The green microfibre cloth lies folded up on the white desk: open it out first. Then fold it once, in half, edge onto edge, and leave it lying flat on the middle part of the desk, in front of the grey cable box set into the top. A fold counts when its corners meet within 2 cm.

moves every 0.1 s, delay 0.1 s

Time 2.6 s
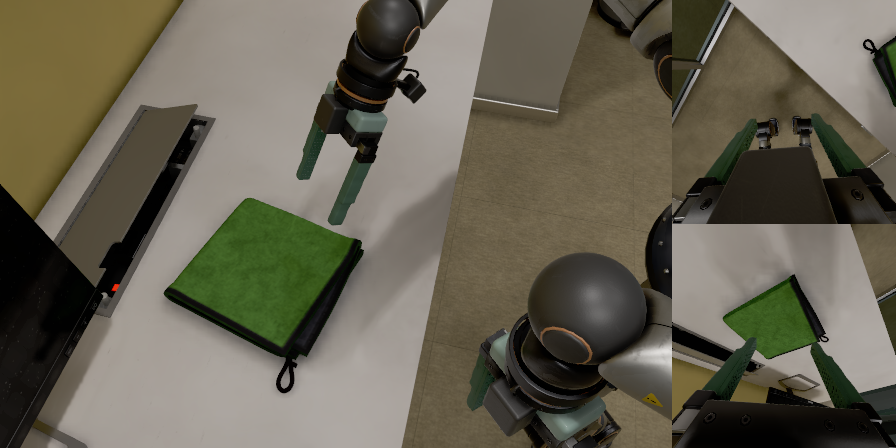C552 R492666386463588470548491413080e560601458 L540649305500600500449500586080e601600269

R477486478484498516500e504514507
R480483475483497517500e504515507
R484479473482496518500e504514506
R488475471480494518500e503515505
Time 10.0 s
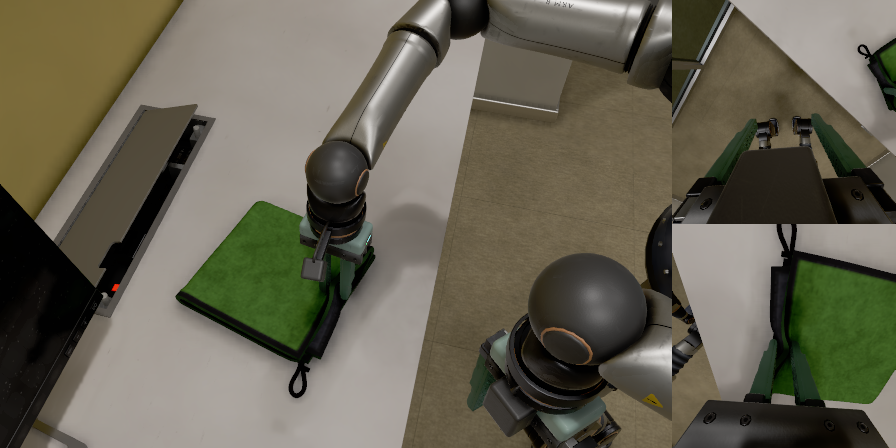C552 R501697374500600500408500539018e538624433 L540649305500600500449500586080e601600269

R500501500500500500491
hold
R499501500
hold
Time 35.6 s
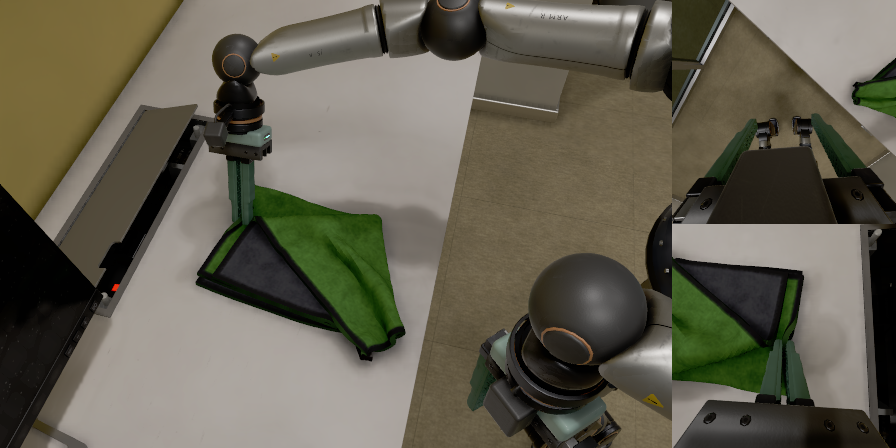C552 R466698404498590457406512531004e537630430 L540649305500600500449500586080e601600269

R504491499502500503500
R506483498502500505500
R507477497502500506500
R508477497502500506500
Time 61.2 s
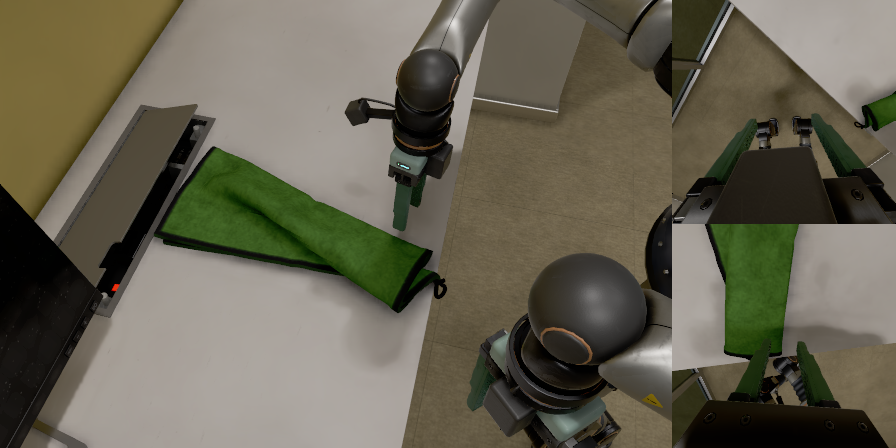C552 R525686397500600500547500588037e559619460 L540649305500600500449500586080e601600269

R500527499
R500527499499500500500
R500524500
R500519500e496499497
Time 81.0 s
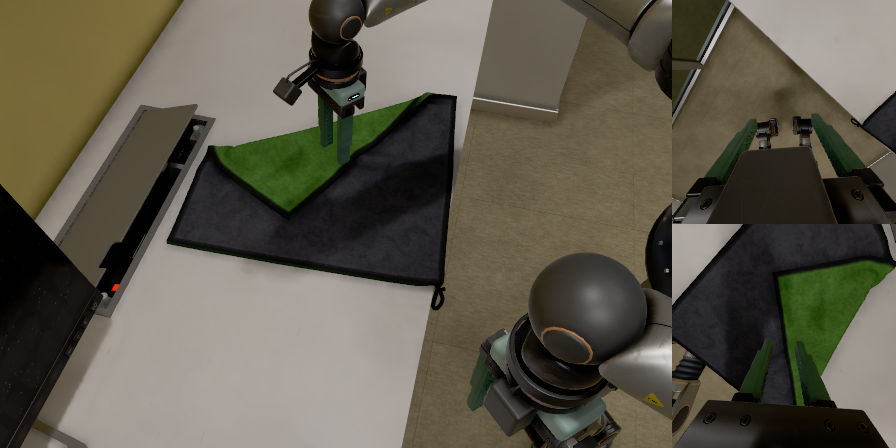C552 R499684424500600501439500580032e559619460 L540649305500600500449500586080e601600269

R474504474500485501500
R481502481500489501500
R489501489500494500500e490496489 Le500501500
R495500496499497500500
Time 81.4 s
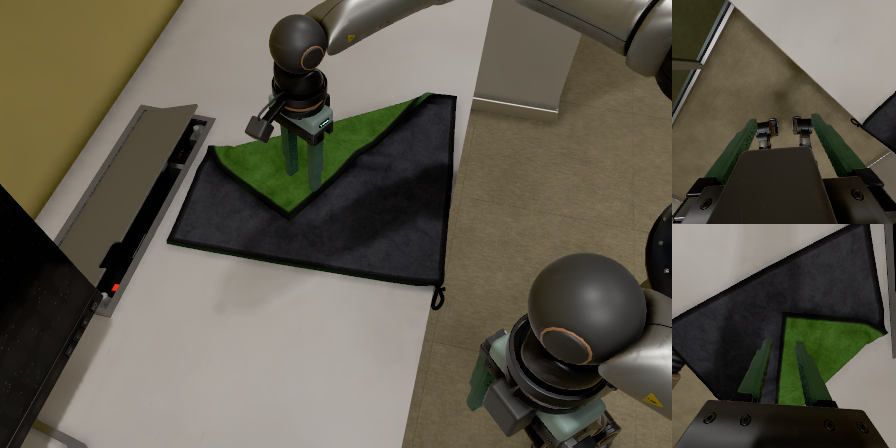C552 R488686414500600501424500565034e549619450 L540649305500600500449500586080e601600269

hold
hold
hold
R501510499501502500500
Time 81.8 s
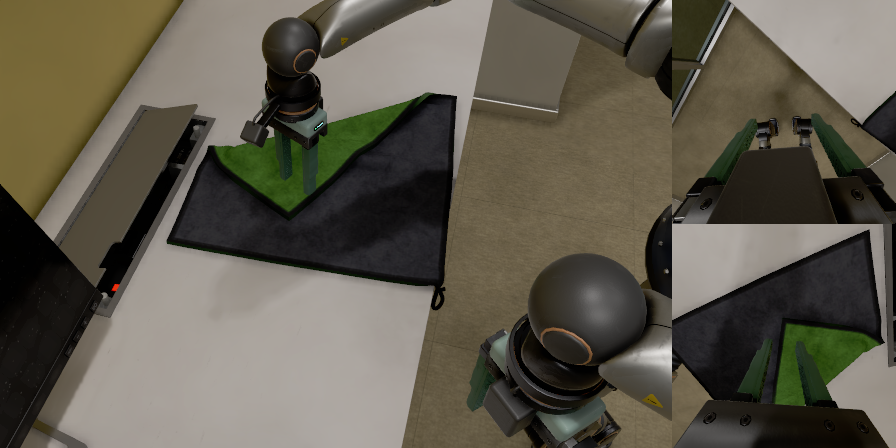C552 R487686412500600500422500562034e548618449 L540649305500600500449500586080e601600269

R502520498501503500500
R503525498500502500500
R502525498500502500500
R501522499
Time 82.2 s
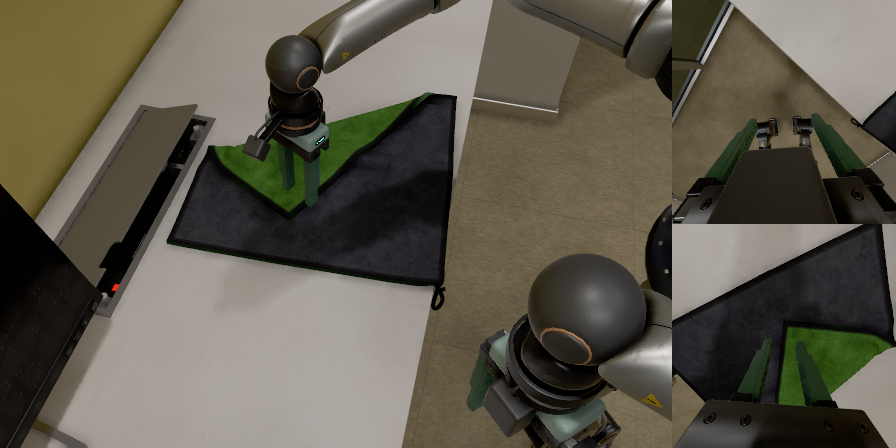C552 R488694412500600500424500565034e547620448 L540649305500600500449500586080e601600269

R500518499
R499510500
hold
hold
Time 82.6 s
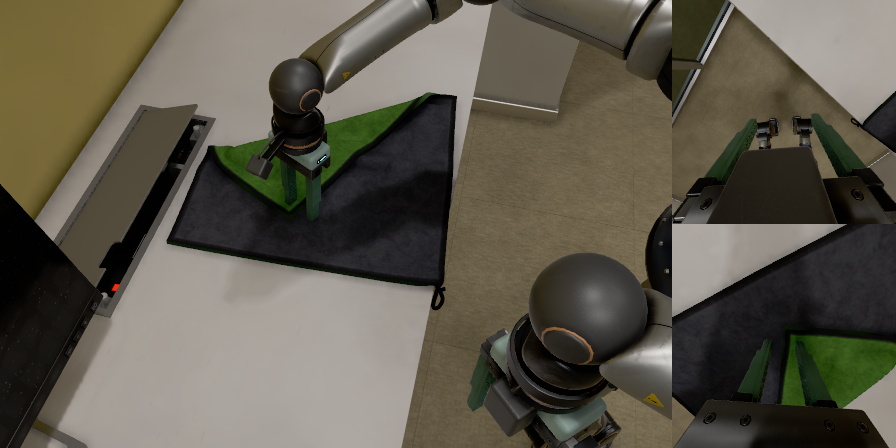C552 R488699412500600501424499566034e546621447 L540649305500600500449500586080e601600269

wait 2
R500501500
R500499501500500500490
R499499501
R499499502499500500490
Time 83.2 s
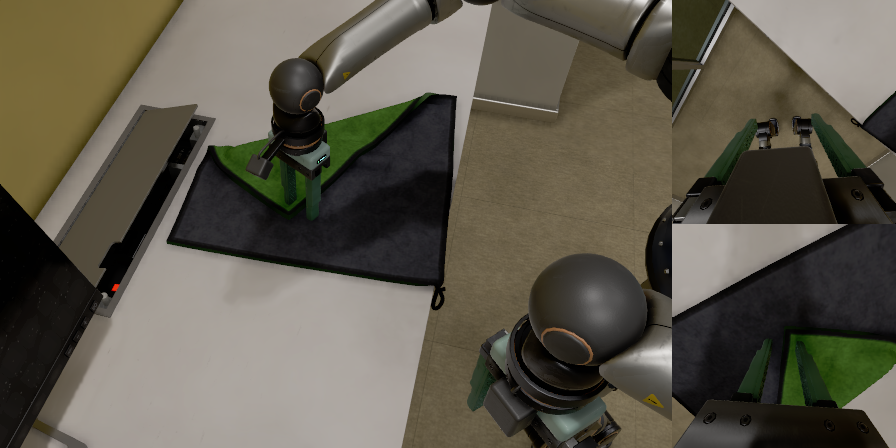C552 R488699412499600501424499565030e546621448 L540649305500600500449500586080e601600269

R499499502499500500490
R498500502500500500490
R498500502500500499493
R498500502500500499495
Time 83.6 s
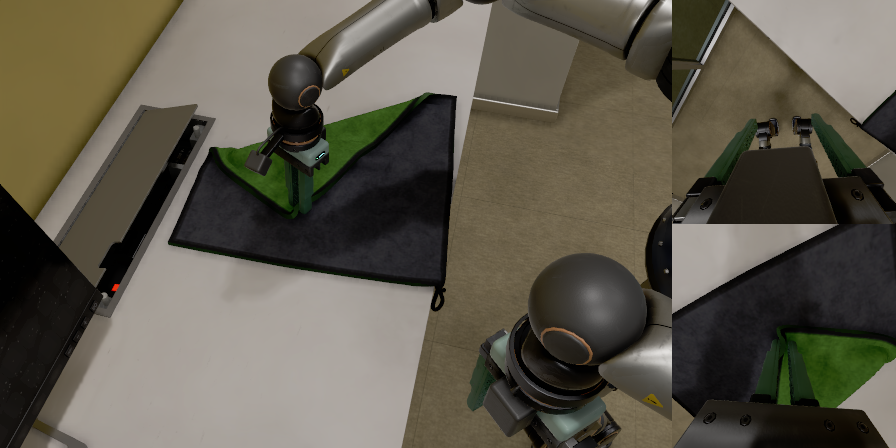C552 R487699412499600501424499566006e546621447 L540649305500600500449500586080e601600269

R499500501500500500500
R499498501
R498491502
R497483503
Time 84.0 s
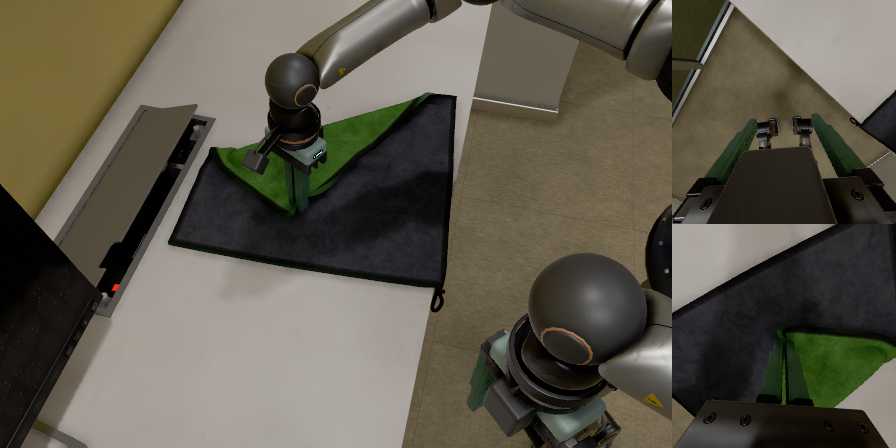C552 R486698413500600500424500566003e546621448 L540649305500600500449500586080e601600269

R497480503
R497481503
R498489502
R499496500
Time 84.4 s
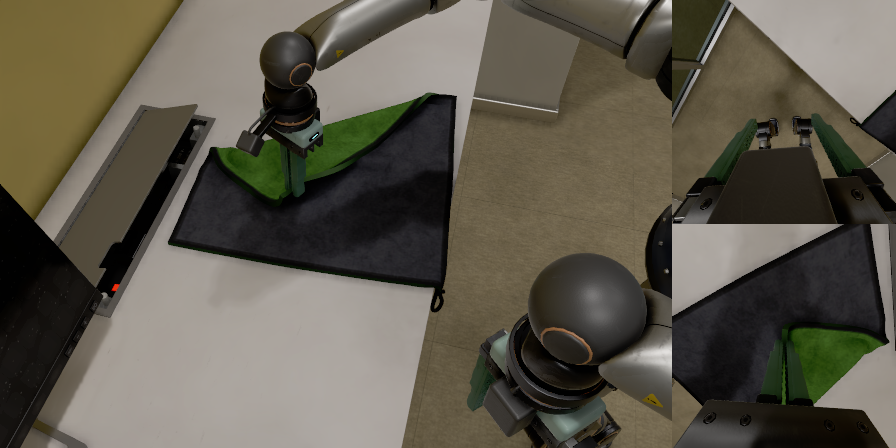C552 R485690414500600500425500566003e547619448 L540649305500600500449500586080e601600269

hold
hold
hold
hold
R499491504500503500500
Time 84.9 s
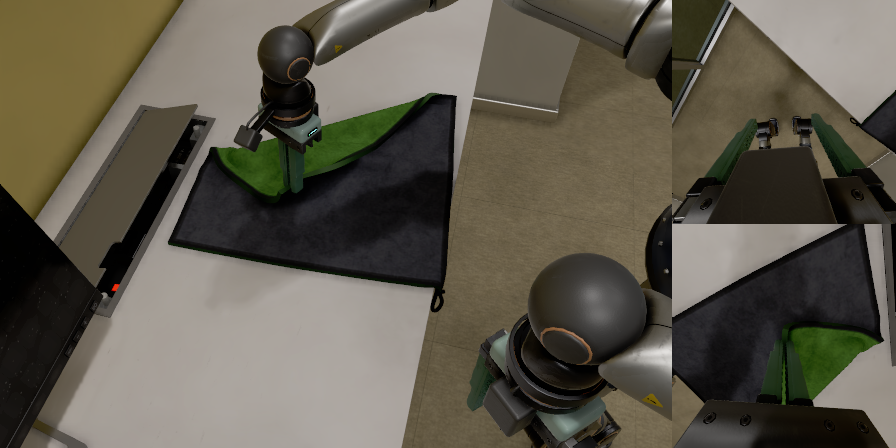C552 R485689414500600500425500566003e547619448 L540649305500600500449500586080e601600269

R497480510500507500500
R494467518500512500500
R492459524500516500500
R491459530498517500500
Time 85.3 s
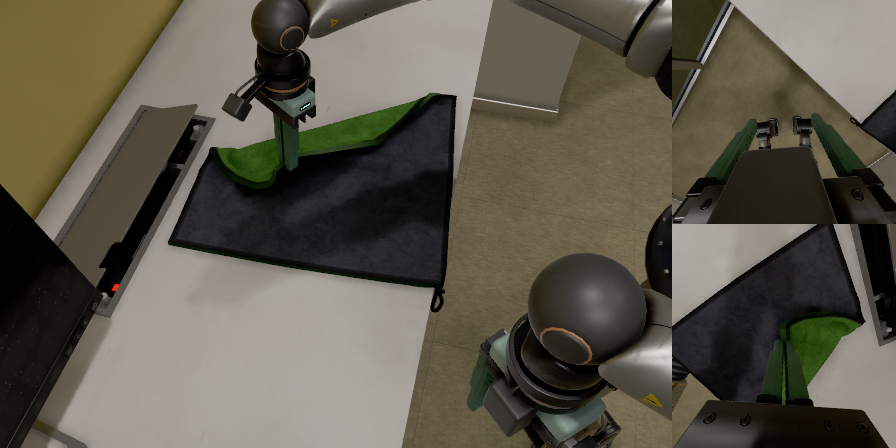C552 R482677421500600501436499577003e548617449 L540649305500600500449500586080e601600269

R489463535496517500500
R489471538496516501500
R488477538495515503500
R489483537494514507500
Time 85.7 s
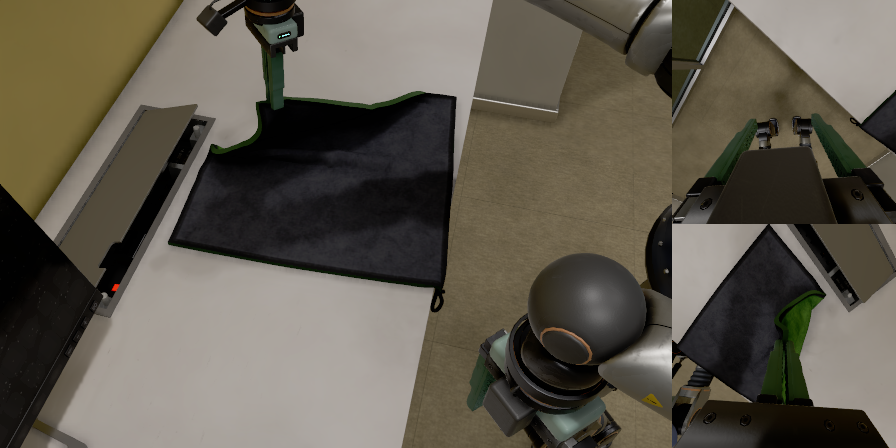C552 R477663436497600494456504590003e549615450 L540649305500600500449500586080e601600269

R490488537493514509500
R489492537492513511500
R489496536492512511500
R490500534493512511500
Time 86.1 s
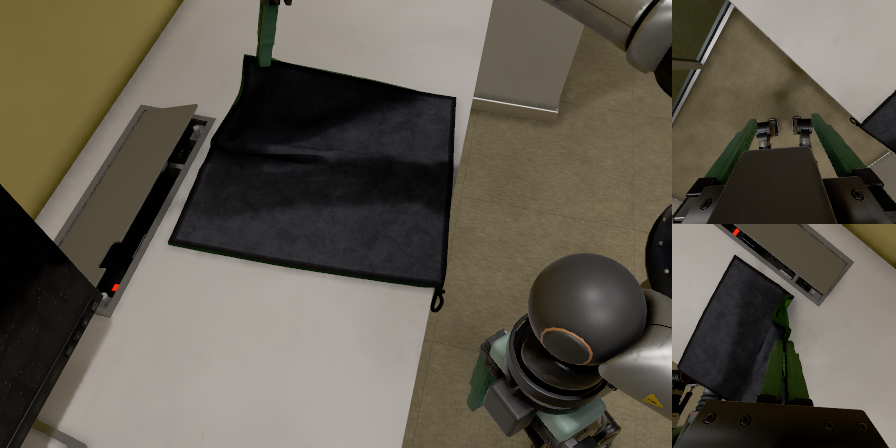C552 R472659452480597484474510596003e553616455 L540649305500600500449500586080e601600269

R491502533494513512500
R492505533494513513500
R492508532494513512500
R492512532494513511500
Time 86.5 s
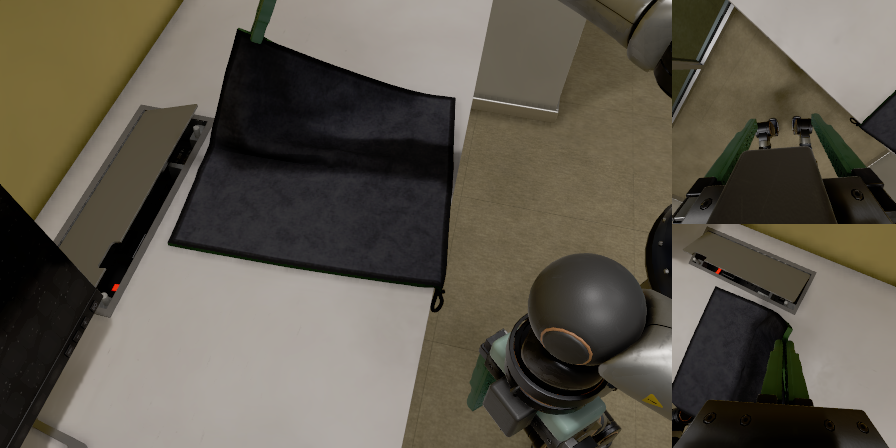C552 R469661464463591481488516598003e559618460 L540649305500600500449500586080e601600269

R491515532495514511500
R491519531495515510500
R492524531495515510500
R492529529495514510500
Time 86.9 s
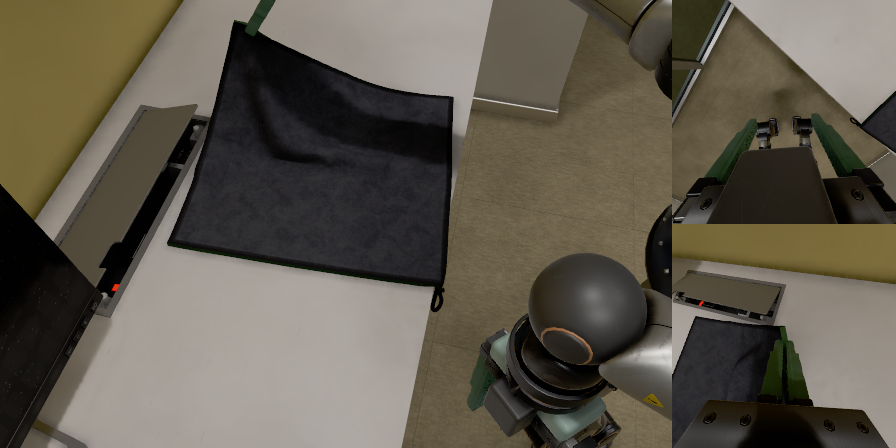C552 R465668477446582483506524597003e564620464 L540649305500600500449500586080e601600269

R494531527496512510500
R495529519498508510500
R496525514498506508500
R497523510498504507500
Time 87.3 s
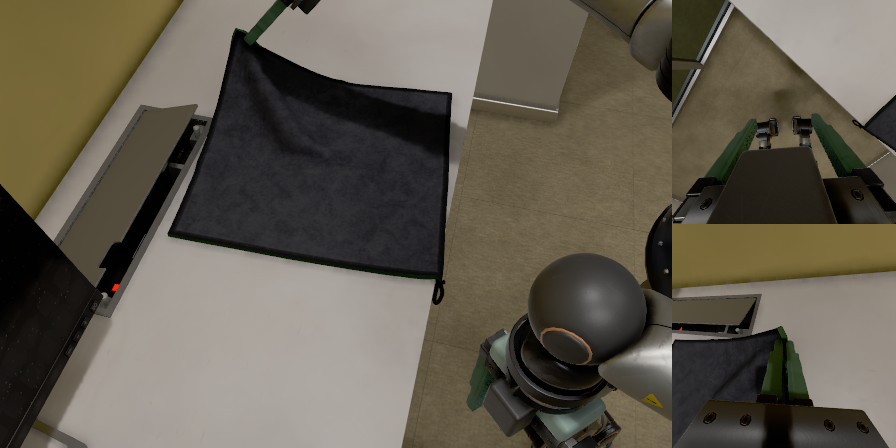C552 R462681487433573488516530594003e566621465 L540649305500600500449500586080e601600269

R496523510500504506500
R497523509504503503500
R498522506508502499500
R498521504511500495500
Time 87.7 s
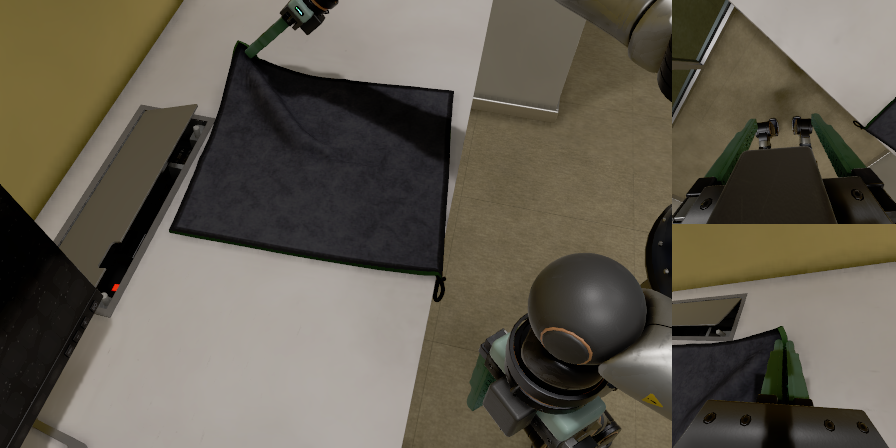C552 R461691491428569494519528594003e562623462 L540649305500600500449500586080e601600269

R498517502511500494500
R499509501507500497500
hold
hold
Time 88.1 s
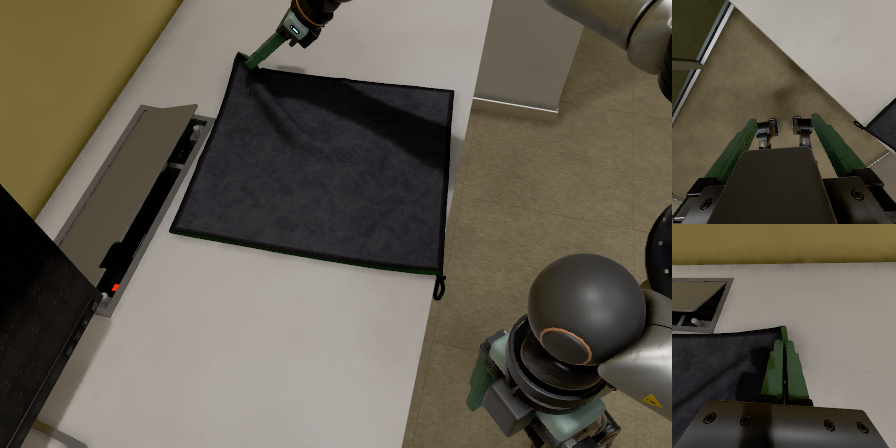C552 R461697492432573503520515597003e559624460 L540649305500600500449500586080e601600269

hold
R500500500500500500511
R500499501500500500523
hold
R500499502
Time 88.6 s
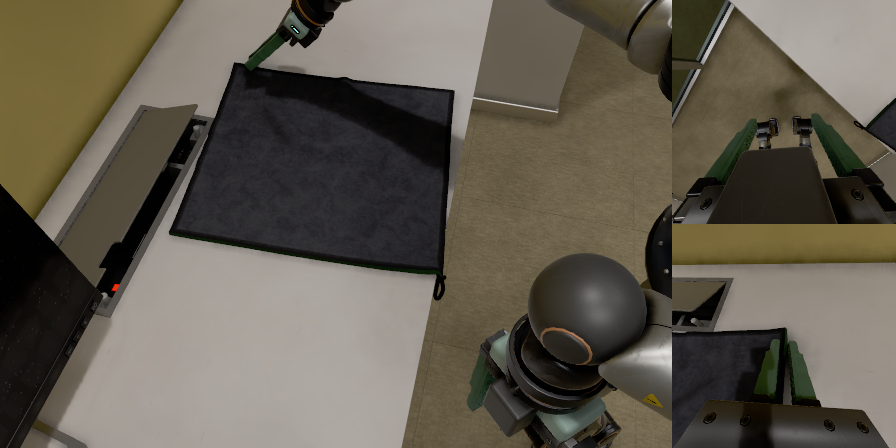C552 R461697493432573503520515597017e559624460 L540649305500600500449500586080e601600269

R501498503
R502495505
R503486507
R505478508500500499500
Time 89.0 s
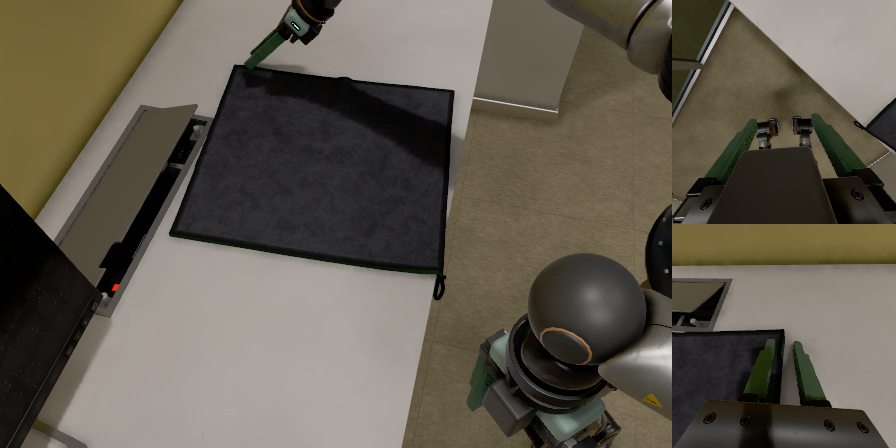C552 R461695494432573503520515597026e561623461 L540649305500600500449500586080e601600269

R510479503500499494500
R515483497500499489500
R520488493501499485500
R525490491501499482500
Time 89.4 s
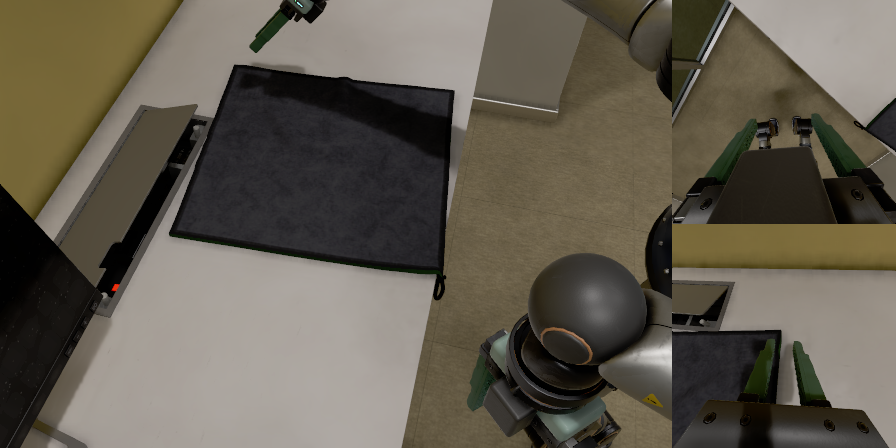C552 R465687495438578502520514597026e564622464 L540649305500600500449500586080e601600269

R528491490501499481500
R528492489501498481500
R528493490502498481500
R528495490501499481500
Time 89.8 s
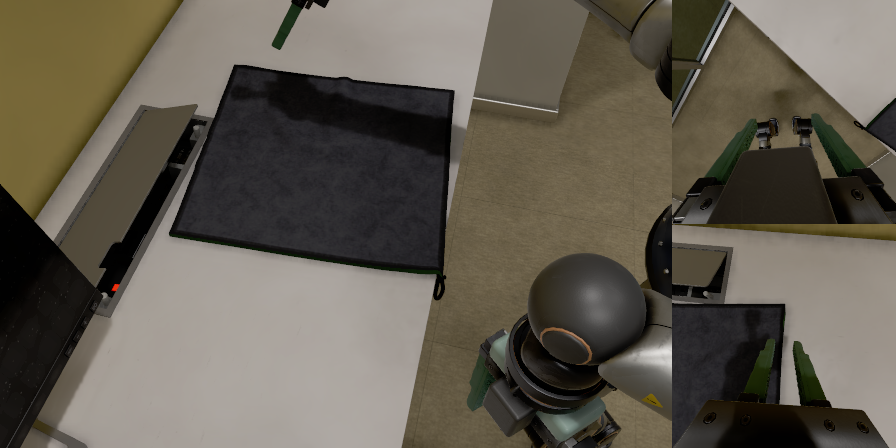C552 R477683491461592503521506598026e567621465 L540649305500600500449500586080e601600269

R533496489500499484500
R539498488500499489503
R546500488499500493500
R551504487498500494503
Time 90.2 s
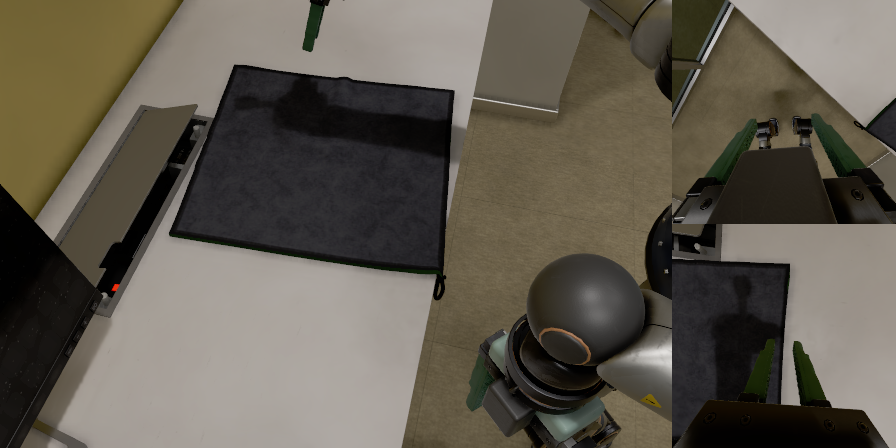C552 R493681486483598504520499598029e575620470 L540649305500600500449500586080e601600269

R554506487498500495500
R554507488498500495500
R553507488498499494500
R554507488498499494503
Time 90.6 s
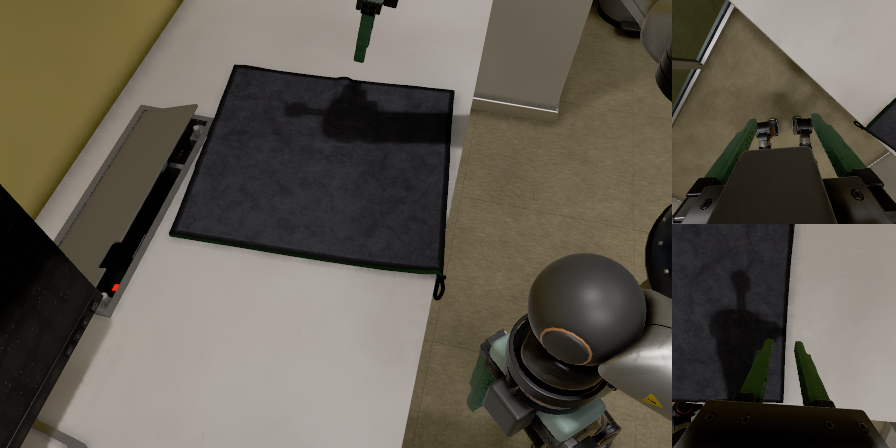C552 R516683481491600503521499598030e595619475 L540649305500600500449500586080e601600269

R552507488498500495500
R549506489498500495500
R536505491499500496500
R522503495499500497500
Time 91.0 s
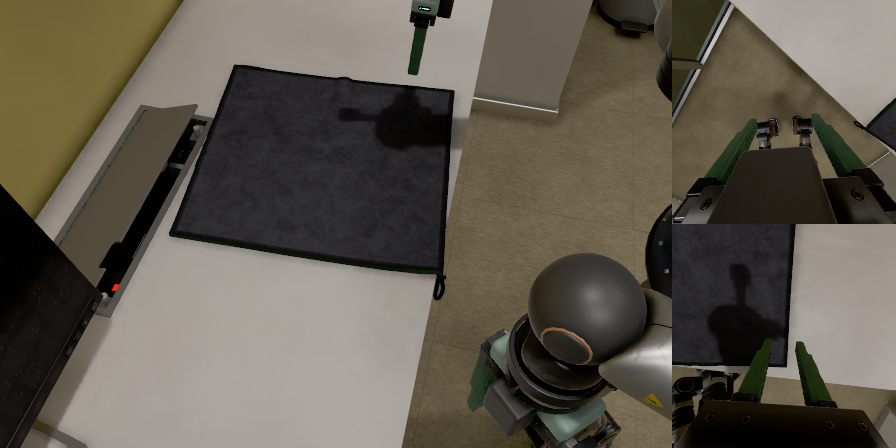C552 R536685477497600501520499598033e608618475 L540649305500600500449500586080e601600269

R509502498
R503501499
hold
hold
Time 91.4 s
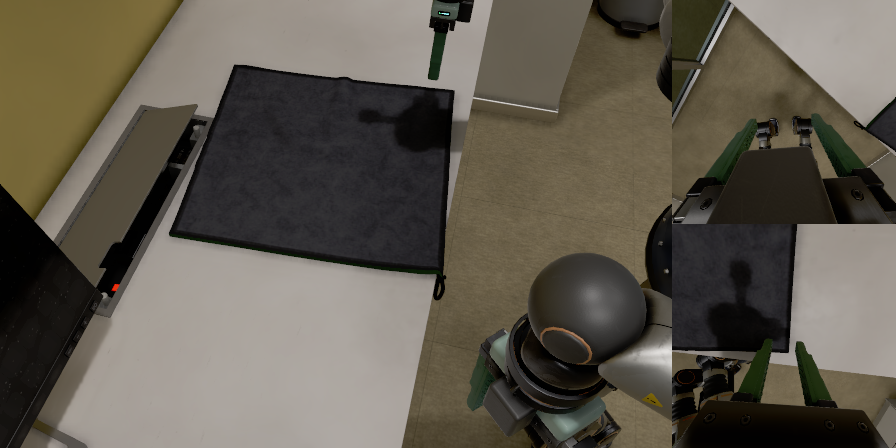C552 R542686476499600500520500598033e613617475 L540649305500600500449500586080e601600269

R500510503500498499500e498505500 Le500500500
R501520506500497499500e496508501
R501526507500497500500
R501526505500497500500
